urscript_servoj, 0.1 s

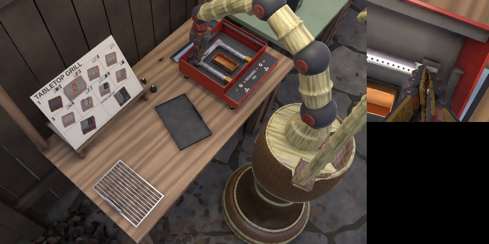R joints 23 29 29 77 0 44 -120, 630 -251 912, 0 0 -100, 99 13 0, 2. Torso joints 247. Base. Camera 184 793 2218, 23 -44 -87, -89 -45 0
servoj([0.3973, 0.5128, 0.4999, 1.3462, -0.0014, 0.7716, -2.0973])
rq_move(250)
set_torso([0.247])
set_base([0.000, 0.000, 0.0000])

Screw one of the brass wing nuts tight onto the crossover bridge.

servoj([0.4002, 0.5089, 0.5013, 1.3479, 0.0026, 0.7677, -1.5875])
rq_move(255)
set_base([0.000, 0.000, -0.0001])
